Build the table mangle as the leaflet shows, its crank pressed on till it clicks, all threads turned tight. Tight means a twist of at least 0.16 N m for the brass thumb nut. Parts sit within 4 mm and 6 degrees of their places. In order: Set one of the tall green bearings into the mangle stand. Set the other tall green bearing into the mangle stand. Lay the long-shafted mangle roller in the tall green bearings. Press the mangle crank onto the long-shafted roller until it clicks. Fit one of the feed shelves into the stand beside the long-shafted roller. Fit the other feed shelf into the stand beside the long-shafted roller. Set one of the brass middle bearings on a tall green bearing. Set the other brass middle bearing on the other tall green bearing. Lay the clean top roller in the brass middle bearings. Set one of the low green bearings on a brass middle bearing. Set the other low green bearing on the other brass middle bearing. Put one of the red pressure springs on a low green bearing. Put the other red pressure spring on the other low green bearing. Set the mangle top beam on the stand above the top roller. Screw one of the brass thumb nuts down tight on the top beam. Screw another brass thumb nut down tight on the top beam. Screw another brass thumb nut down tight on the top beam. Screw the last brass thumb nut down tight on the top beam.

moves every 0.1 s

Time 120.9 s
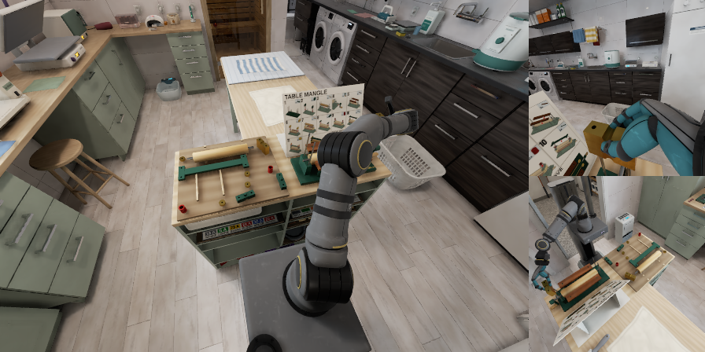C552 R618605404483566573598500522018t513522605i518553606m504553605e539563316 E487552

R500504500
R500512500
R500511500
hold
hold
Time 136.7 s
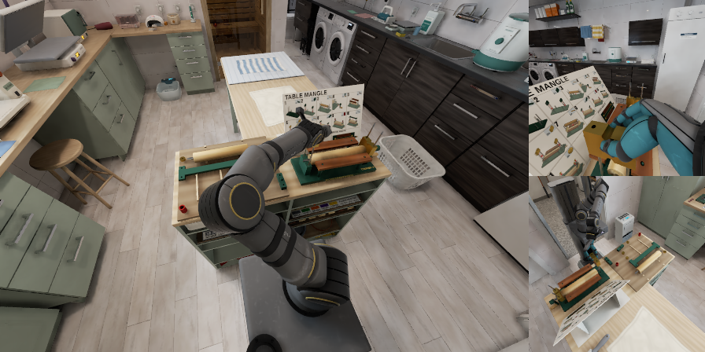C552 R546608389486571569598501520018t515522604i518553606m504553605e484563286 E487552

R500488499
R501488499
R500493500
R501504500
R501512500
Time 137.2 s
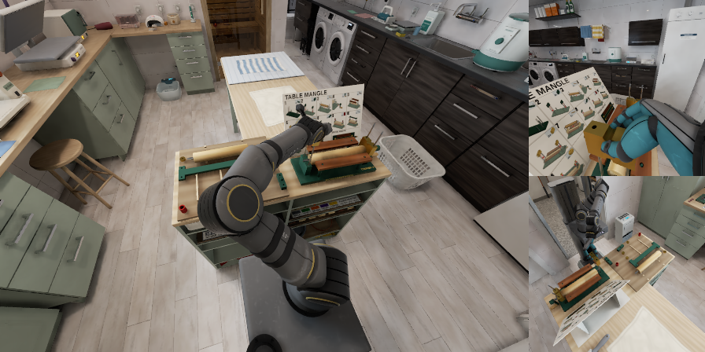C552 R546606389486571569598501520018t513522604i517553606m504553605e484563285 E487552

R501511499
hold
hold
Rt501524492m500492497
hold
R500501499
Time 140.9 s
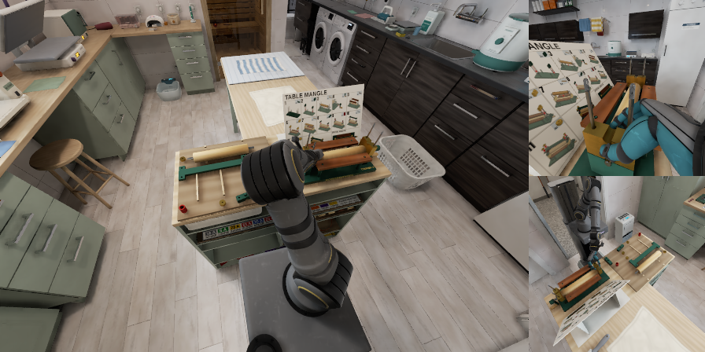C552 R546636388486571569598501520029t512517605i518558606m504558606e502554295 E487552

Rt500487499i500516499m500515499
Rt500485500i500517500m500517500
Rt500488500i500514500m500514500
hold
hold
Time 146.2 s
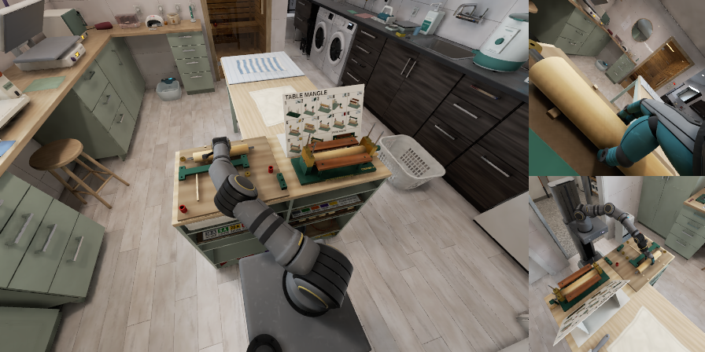C552 R445657412496599517476483596043t512511605i518566605m503567605e481593309 E487552

R515456498
R530451496e508460489
R545456495
R553463494
R557470494
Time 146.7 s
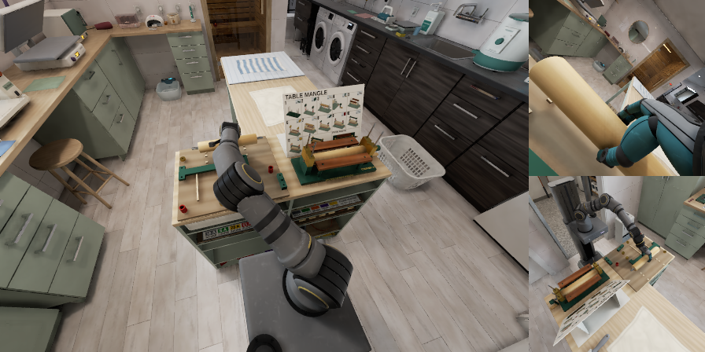C552 R459639411495598517476482595043t512511605i517566605m503567606e486575305 E487552

R559471493
R559471493
R558471493500501500500
R558472494
R558472494
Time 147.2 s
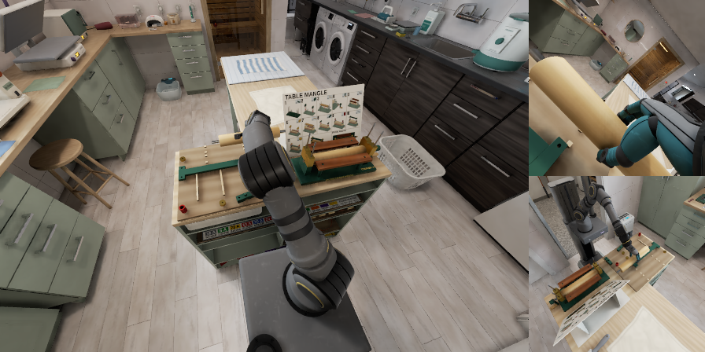C552 R485627408496598517476482595043t512511605i517566605m503567606e501559302 E487552

R559471494e527481492
R558471494
R558471494
R558472494
R558472493499501500500
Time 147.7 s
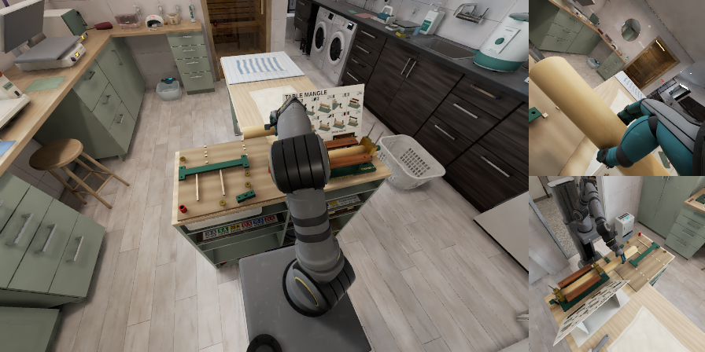C552 R511614405496598517476482596043t512511605i517566605m503567606e513551298 E487552

R558472493
R557471494
R557472494
R558474494
R559476493
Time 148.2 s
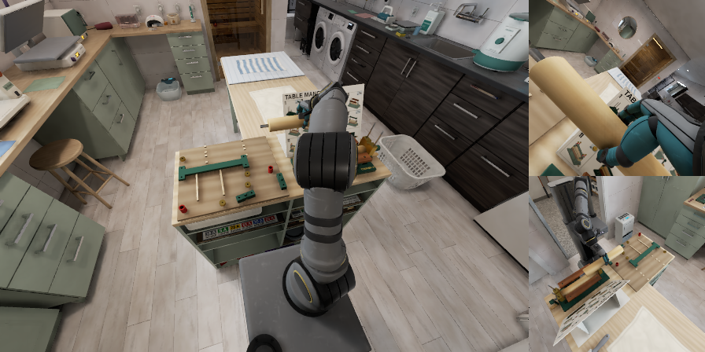C552 R537603402496599516477483596043t512511605i517566605m503567606e522549297 E487552

R561482493500501500500
R561489493e515507514
R562499493
R560507494
R558517494
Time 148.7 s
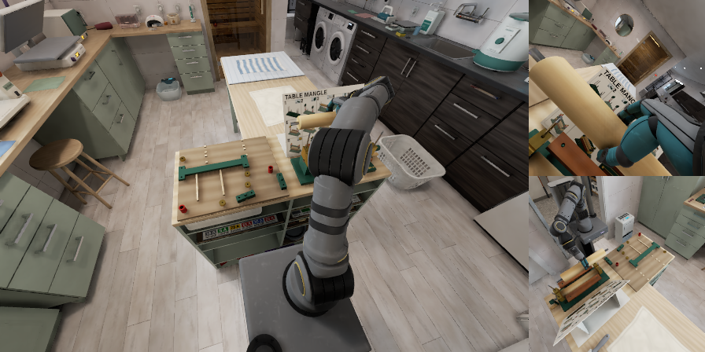C552 R565600399496599516478483596043t512511605i517566605m503567606e530552304 E487552

R553526494
R540535495
R525541497
R511545498
R503542499
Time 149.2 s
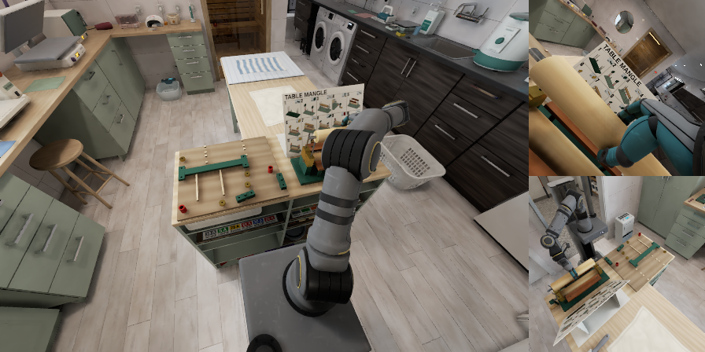C552 R582617397496599517478483596043t512511605i517566605m503567606e539558311 E487552

R500530499
R499515500
hold
R499499499
hold
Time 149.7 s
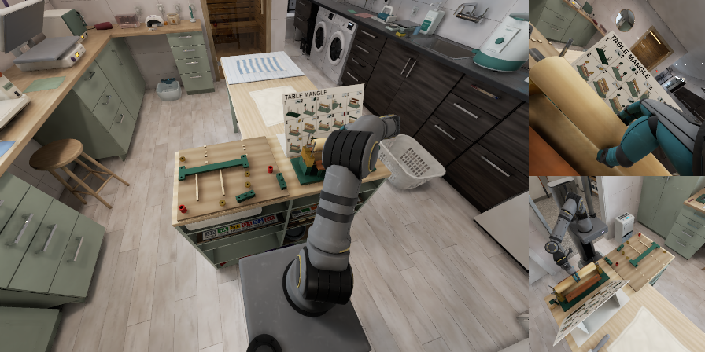C552 R582625397496599517478483596043t512511605i517566605m503567606e540560312 E487552

hold
R500497500
hold
R500499500501501499500e496500502
R499502499
R499504499
R499504500500500499500
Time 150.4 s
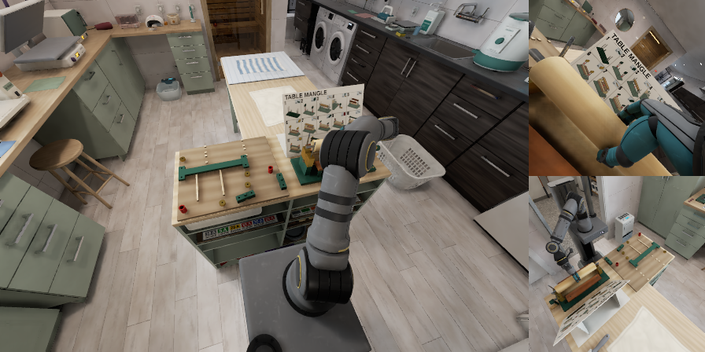C552 R582627397497598517479482596043t512511605i517566605m503567606e539560313 E487552

R500504500
R500503500
R500503499
R500503499
R499504499t501530492m501489496
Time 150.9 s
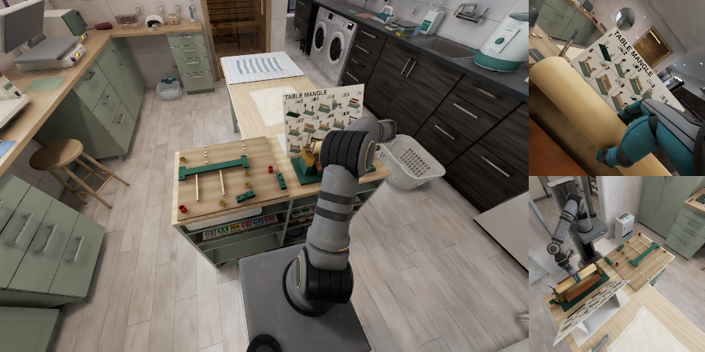C552 R582629397498598517479483596043t512511605i517566605m503567606e539561313 E487552

R499504500
R499503500
R500503500
R500503499
R500504499
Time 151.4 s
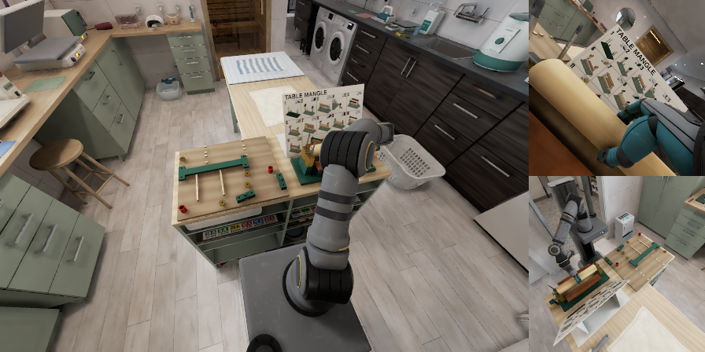C552 R581632397497598517478483596043t512511604i517566605m504567605e539562314 E487552

R500504499
R500504500
hold
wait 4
R499497499
hold
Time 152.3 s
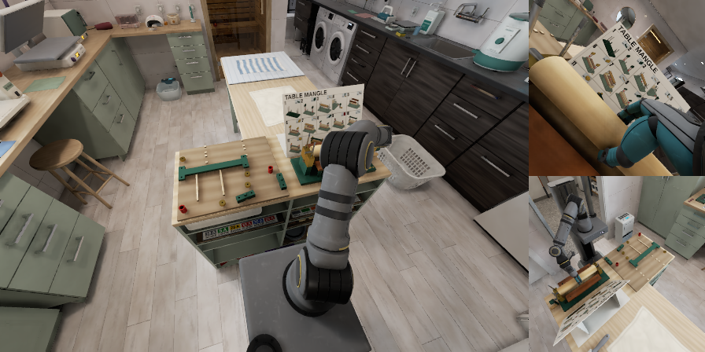C552 R581634397497598517479483596043t512511604i517566605m504567605e539562315 E487552

hold
hold
R499500499t502523495i500486497m500492498
Rt500508499i500495499m500497499
Rt500499500i500501500m500501500
Rt500499500i500501500m500501500
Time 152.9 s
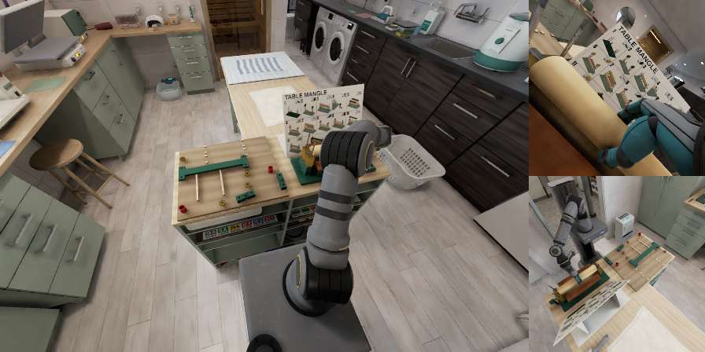C552 R581634397497598517479482596044t512510604i517567605m503568605e539562315 E487552

Rt500498500i500502500m500502500
R500499500t500498500i500502500m500502500
Rt500494500i500505500m500506500
Rt501490500i500510500m500510500
Rt501487500i500515500m500515500
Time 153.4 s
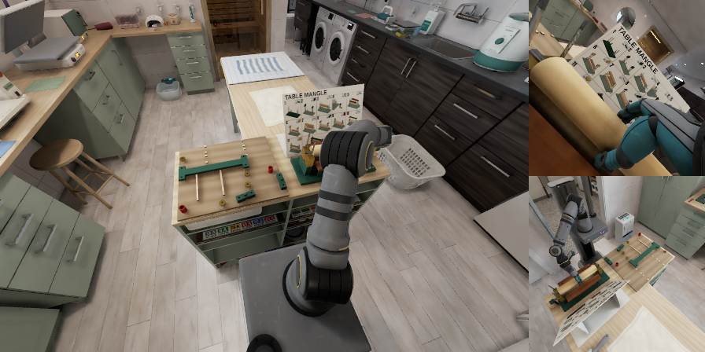C552 R581634397497598517479483596057t512504605i517573605m503574605e539562315 E487552

Rt501485499i500514500m500516500
Rm500511500
Ri500505499
hold
hold
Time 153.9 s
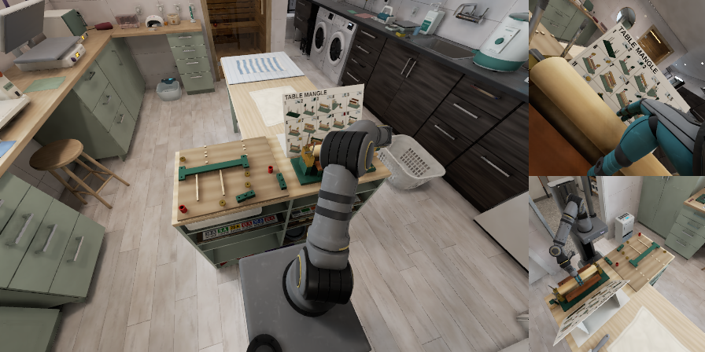C552 R581634397497598517479483596080t513489603i518589604m503589605e539562315 E487552

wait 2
R500497500
R500484500
R498469499
R488452495499499503500
R475444489498499506500
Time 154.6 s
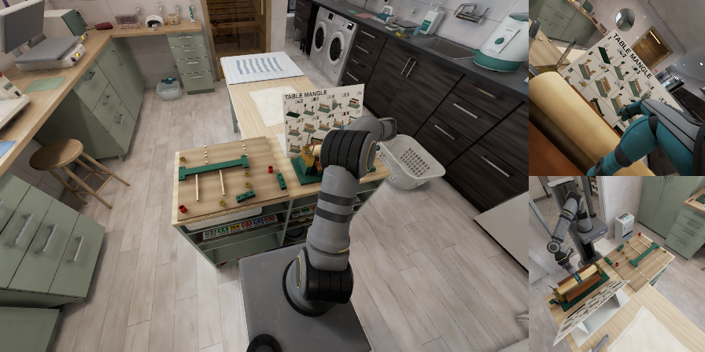C552 R580625397497598517478483596080t513489603i518589604m503589605e538559311 E487552

R458449482497499509500
R445462476497498510500
R436476473495498512500
R433488472494497513500
R431501472493497514500
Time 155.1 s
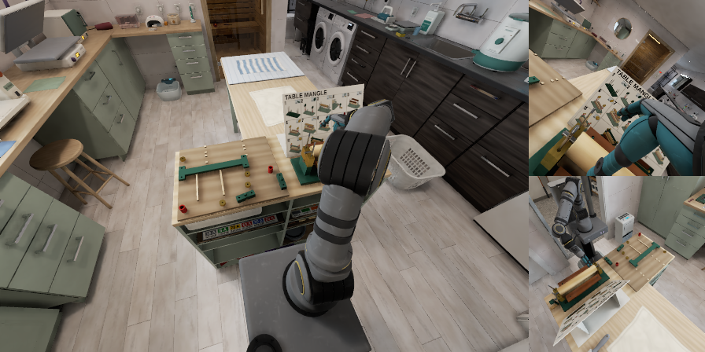C552 R555608386480597511479484596080t513489603i518589604m503589605e531547294 E487552

R433513472492497513500
R439530475491497513500
R446544478490498512500
R456558483490498511500e489506518
R464564486490498511500e486512531
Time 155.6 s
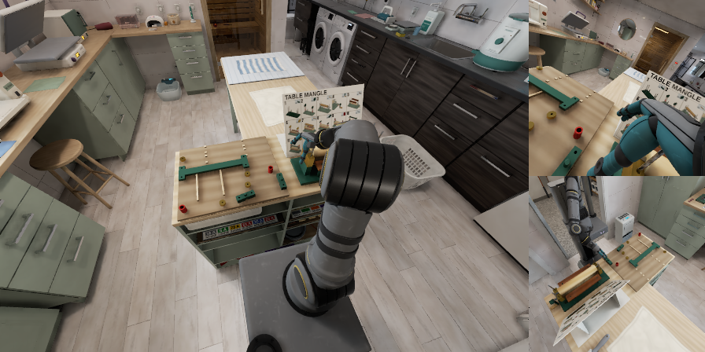C552 R527622375461592497477493597080t513489603i518589604m503589605e528544288 E487552

R473562489492498510500
R479555492493498508500
R486545494496499505500
R492537497
R497524499
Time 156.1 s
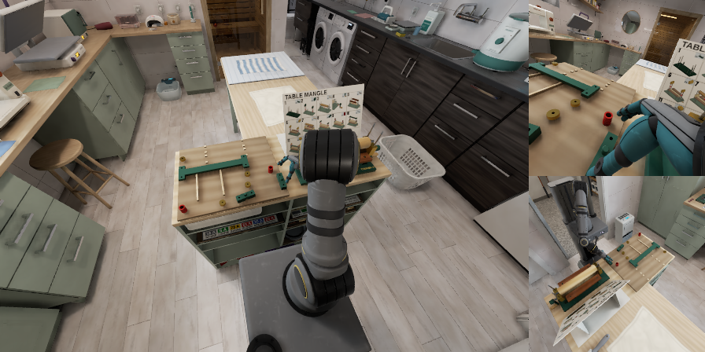C552 R518646370452587488475500597080t513489603i518589604m503589605e524552303 E487552

R500513500
R500505500
hold
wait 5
R501500501
hold
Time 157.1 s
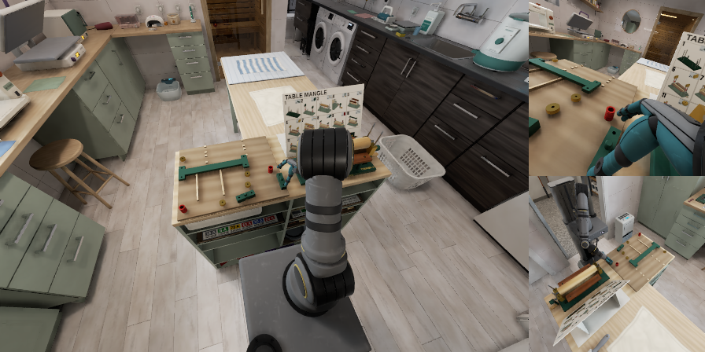C552 R518650370452587488476500597080t513489603i518589604m503589605e524553305 E487552

hold
hold
R501506500499500500500
R501512501
R501516501
R500517501
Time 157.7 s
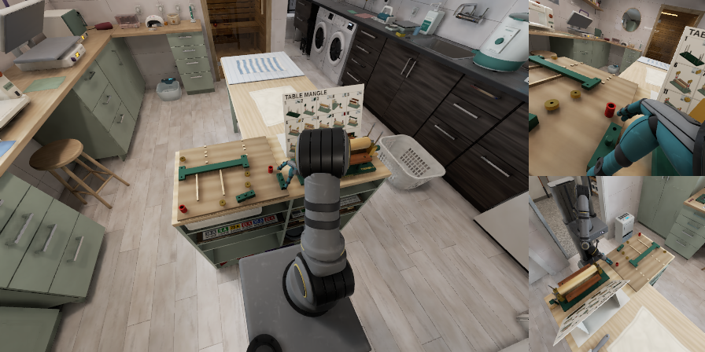C552 R518654371452587487476501597080t513489603i518589604m503589605e524555308 E487552

R500517500
R500516500
R500510500
R500504500
hold
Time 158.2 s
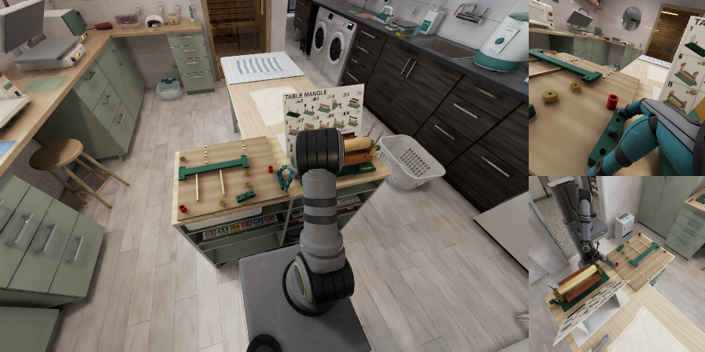C552 R518659371452587487476501597080t513489603i518589604m503589605e524558312 E487552

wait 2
Rt500507501i500497501m500497500
Rt500510501i500495501m500495500
hold
Rt500502500i500499500m500495500
Rt500505501i500497501m500499500
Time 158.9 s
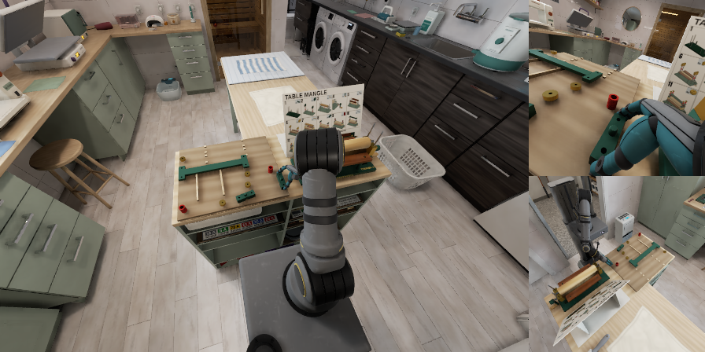C552 R518659371452587487476501597078t513496604i518587605m503586605e524558312 E487552

Rt500512501i500491502m500496500
Rt500521502i500486503m500494501
Rt501523501i500485503m500492501
Rt501523500i499485502
hold
Rt501522500m500492500
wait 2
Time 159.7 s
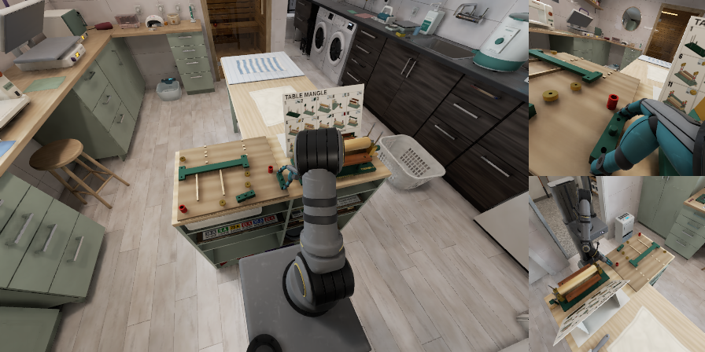C552 R518659371452587487476500597075t513498604i517585605m503585605e524558312 E487552

R500486501
R501470501
R502454501
R505445503
R512442507
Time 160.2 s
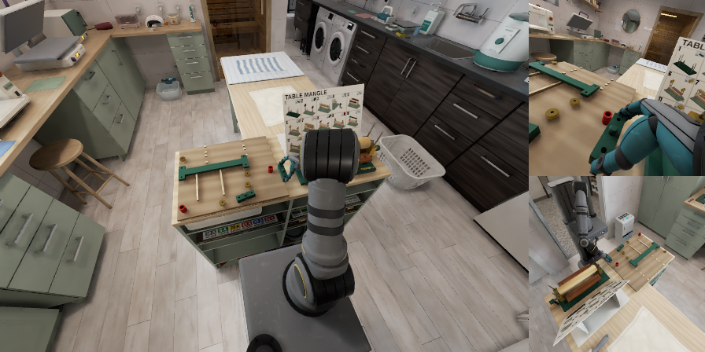C552 R519643371452587487476500597075t513498604i517585605m503585605e525551303 E487552

R519443512
R526446516
R529449519e503498497
R531450520500501500500
R531451520
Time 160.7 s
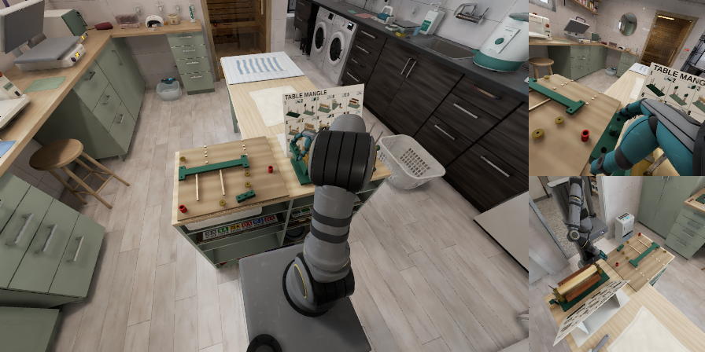C552 R531618379452587488476501597075t513498604i517585605m503585605e527548297 E487552

R533452521
R533457521500501500500
R532472521
R529488518500501501500
R519500512
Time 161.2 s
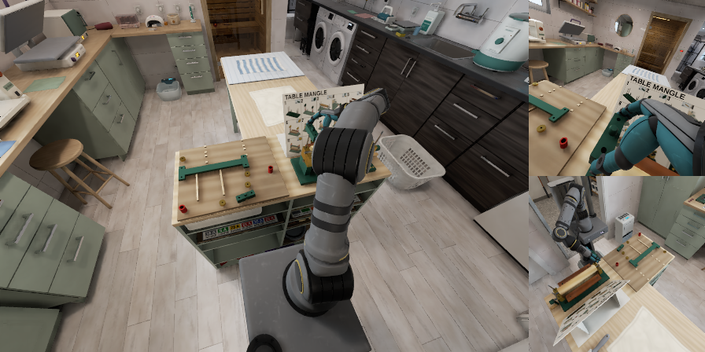C552 R545605388452587488477501597075t513498604i517585605m503585605e531552304 E487552

R509504506
hold
hold
R500500500
Rt499522500i500484502
hold
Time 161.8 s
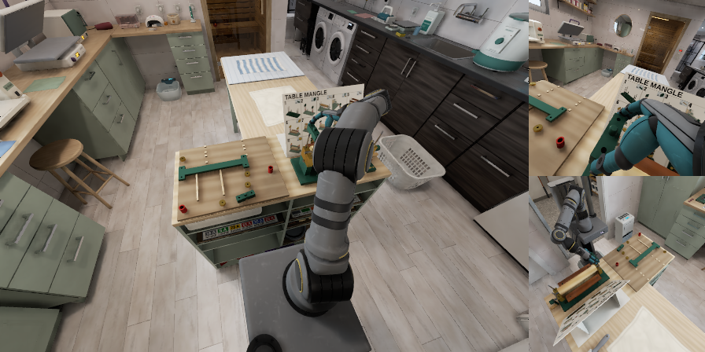C552 R546606389451586488478501597075t513498604i517585605m503585605e533554307 E487552

R500500500
R500502500500500499500
R500504500
R499506500500500498500
R499506500t502521501
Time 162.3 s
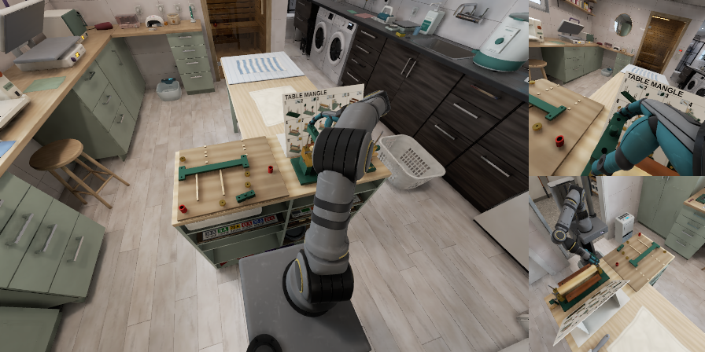C552 R546607389452587488478501597075t512498604i518585605m503586605e532554307 E487552

R499506500
R500506501
R501507501
R501506500
hold
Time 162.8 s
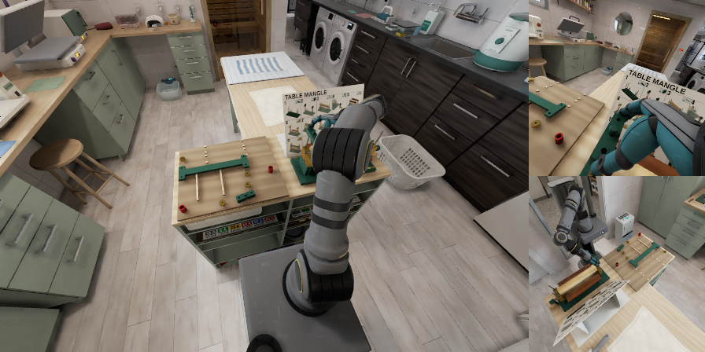C552 R546610389453587488478501597075t512497604i518585605m503585605e532554307 E487552

R500501500
hold
hold
R500508500
R500514500
R500513500
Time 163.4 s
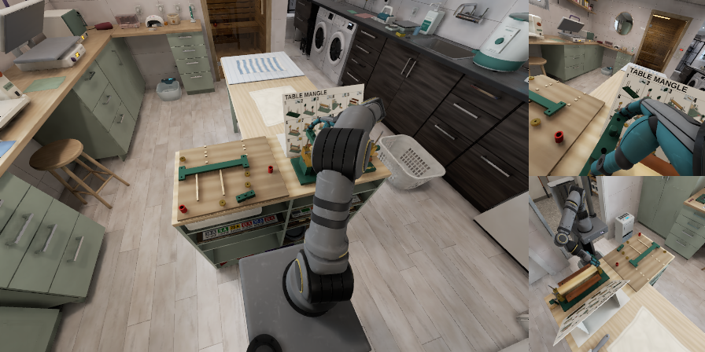C552 R546613389453587488478501597075t512497604i518585605m503585605e532555308 E487552

hold
hold
R500505500
hold
R499504500
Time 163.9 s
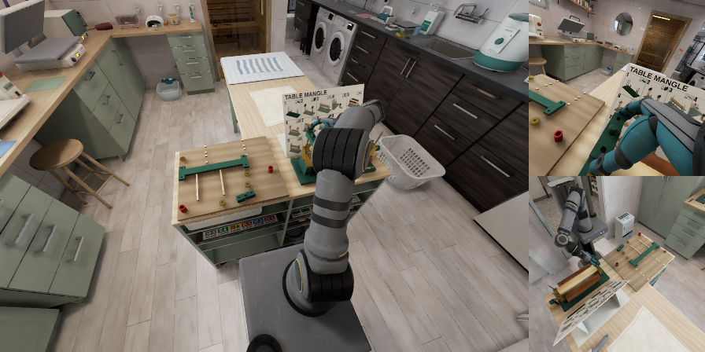C552 R546614389453587489477500597075t514497604i518585605m504585605e532555308 E487552

R499498500
R499491500
R499491500
R500494500
R500505500
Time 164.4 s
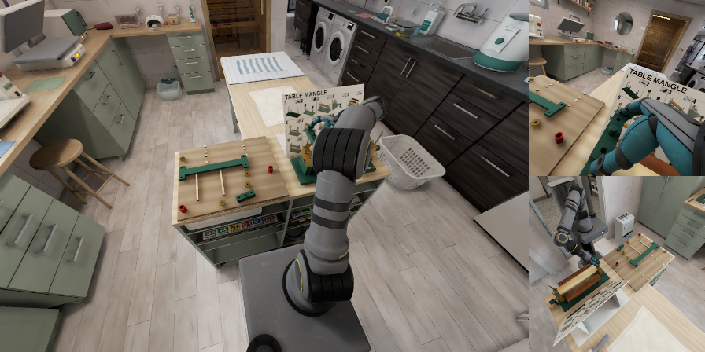C552 R546611389453587488478501597075t513497604i518585605m503585605e532554307 E487552

R501512500
R500512500
hold
hold
hold
R500497500e496500500
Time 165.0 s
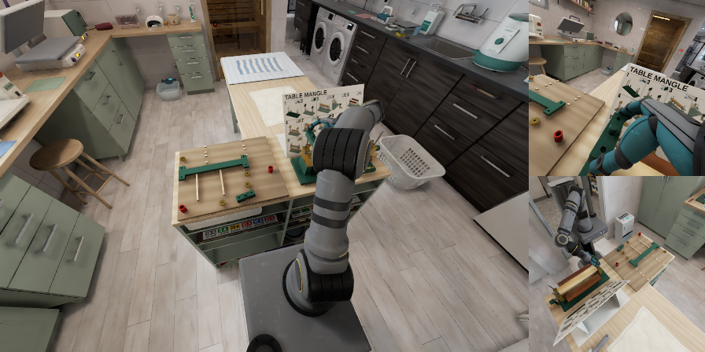C552 R546614389453587489478500597075t514497604i518585605m504585605e532555308 E487552

R500491499
R500491499
hold
R501505499
R501512500
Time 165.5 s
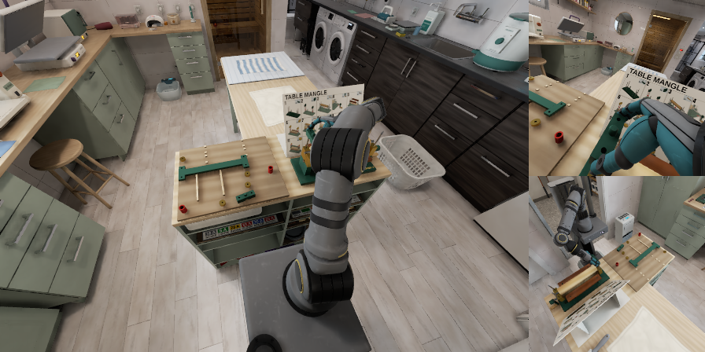C552 R546612388453587488478501597075t513497604i518585605m503585605e532555307 E487552

R500512500
hold
hold
R500498500
R499491501
